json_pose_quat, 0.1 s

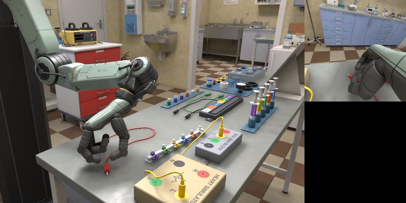R 596 -12 23, 34 -21 -91, -47 -88 3, 8, tips 22 37 128, 23 76 131, 8 52 89, -13 48 79. Base. Camera 1053 -318 375, -66 68 -33, 72 70 1
{"arm": {"position": [0.596, -0.012, 0.023], "rotation": [0.065, 0.950, -0.233, 0.197], "gripper": 0.008, "thumb": [0.022, 0.037, 0.128], "index": [0.023, 0.076, 0.131], "middle": [0.008, 0.052, 0.089], "ring": [-0.013, 0.048, 0.079]}, "base": [0.000, 0.000, 0.000]}

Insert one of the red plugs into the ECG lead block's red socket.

{"arm": {"rotation": [0.065, 0.950, -0.233, 0.199], "index": [0.023, 0.075, 0.131], "middle": [0.008, 0.052, 0.090], "ring": [-0.013, 0.049, 0.079]}}
